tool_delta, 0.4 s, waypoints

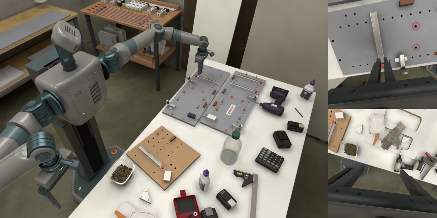R -362 805 391, 0 100 -1, -38 -1 -93, 122. L 262 1098 1484, 0 100 0, -54 0 -84, 11. Base. Camera 1971, -1 71 70, 100 2 0

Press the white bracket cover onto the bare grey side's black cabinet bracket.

R501500501500500500500 L500500498500500500500 B500500500
